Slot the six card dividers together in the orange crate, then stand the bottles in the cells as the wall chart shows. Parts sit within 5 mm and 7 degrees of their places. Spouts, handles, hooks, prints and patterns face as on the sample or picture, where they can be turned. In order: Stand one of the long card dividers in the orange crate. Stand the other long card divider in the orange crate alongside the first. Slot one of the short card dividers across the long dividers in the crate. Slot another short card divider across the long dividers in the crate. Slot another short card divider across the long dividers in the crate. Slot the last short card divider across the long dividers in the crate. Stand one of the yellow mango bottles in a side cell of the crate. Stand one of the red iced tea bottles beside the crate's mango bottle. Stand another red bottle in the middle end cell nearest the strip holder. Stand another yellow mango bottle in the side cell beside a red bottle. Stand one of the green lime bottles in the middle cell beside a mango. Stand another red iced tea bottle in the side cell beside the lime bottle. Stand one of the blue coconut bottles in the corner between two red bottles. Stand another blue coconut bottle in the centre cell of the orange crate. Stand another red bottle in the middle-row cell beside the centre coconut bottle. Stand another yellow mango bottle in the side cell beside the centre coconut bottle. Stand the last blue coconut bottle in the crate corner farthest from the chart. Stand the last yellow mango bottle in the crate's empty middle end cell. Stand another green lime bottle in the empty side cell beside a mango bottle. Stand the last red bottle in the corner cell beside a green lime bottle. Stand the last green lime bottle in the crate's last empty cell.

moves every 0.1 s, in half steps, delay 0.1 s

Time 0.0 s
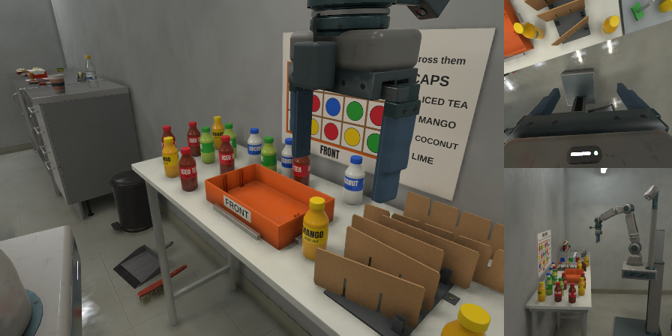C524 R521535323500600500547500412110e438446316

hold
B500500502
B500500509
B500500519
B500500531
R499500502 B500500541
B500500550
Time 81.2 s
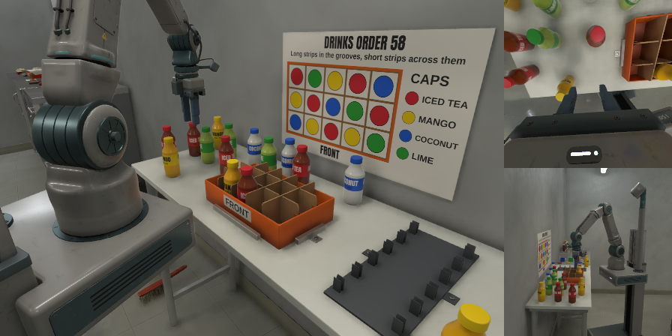C524 R449563488500600500563500422043e437453419

R429500598
R427500597501498498500
R428500600
R429504598
R433518593502500501500
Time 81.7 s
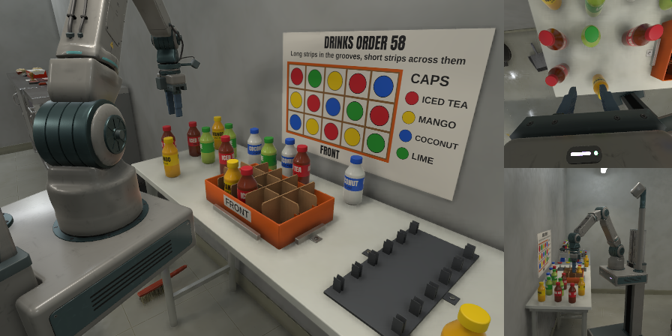C524 R431563513500600499564499423043e432464437

R441534583
R460548558
R478550531
R495532509
hold
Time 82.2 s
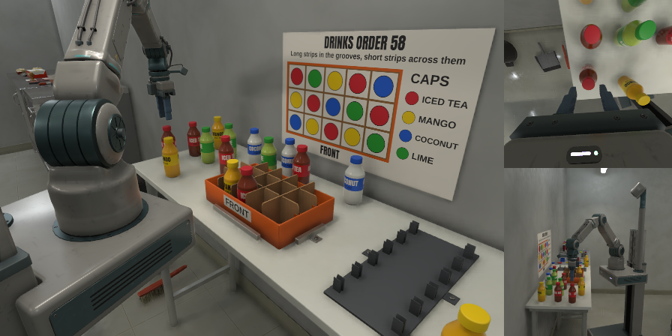C524 R419573527500600499564499423043e427475449

hold
hold
hold
R501514496
R503526492
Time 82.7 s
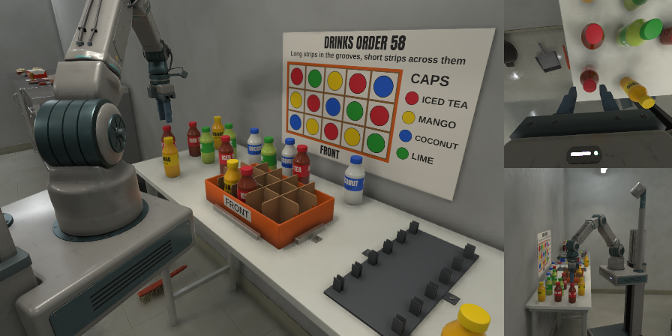C524 R420574527500600500564500423043e428475449

R503534492
R501532496
R500526500
R500518500
R500510500
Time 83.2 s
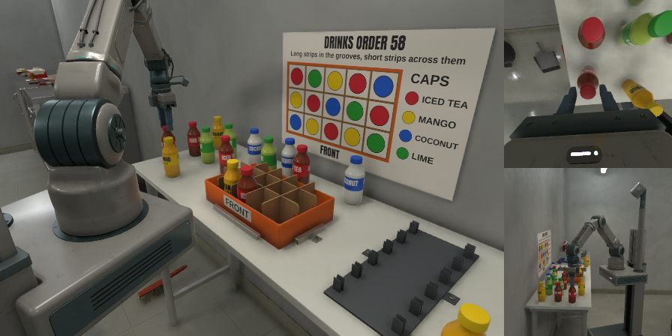C524 R420581526500600500564500423043e428477451

hold
hold
R500498500500500500481
hold
hold
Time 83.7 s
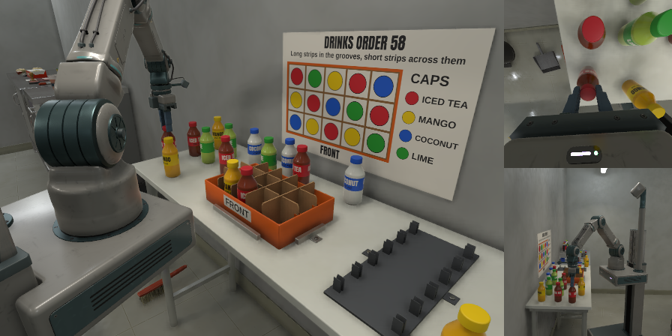C524 R420582526500600500564500423028e428477451

hold
R500496500
R500472500
R501442498
R501408498
R501388498
R503378499
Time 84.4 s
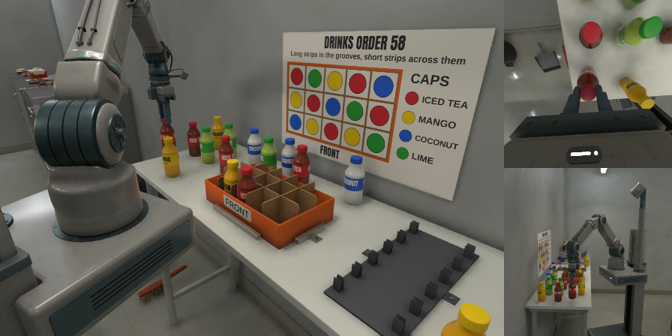C524 R420569526500600500564500423028e428471445

R507380492
R529398468
R551424442
R571456419
R580478412
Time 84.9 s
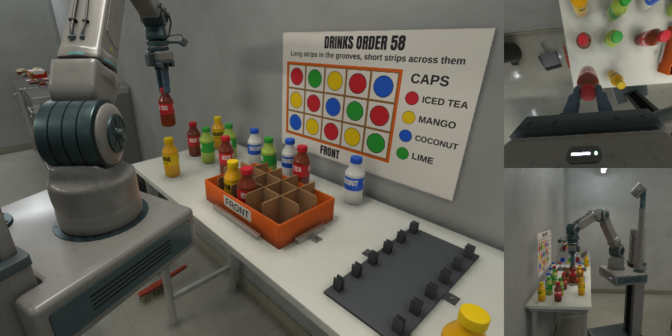C524 R427544519500600500564500423028e431460431

R582494408
R582498408
R582500408
R582500408
R582500408
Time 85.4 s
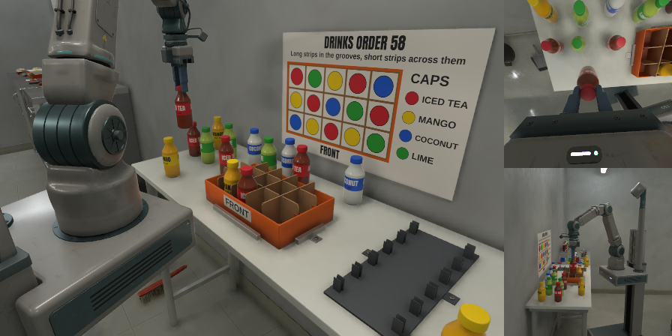C524 R447543496500600501564500423028e436450413

R582498408499500502500
R581498410
R581500410
R581500410
R582500408
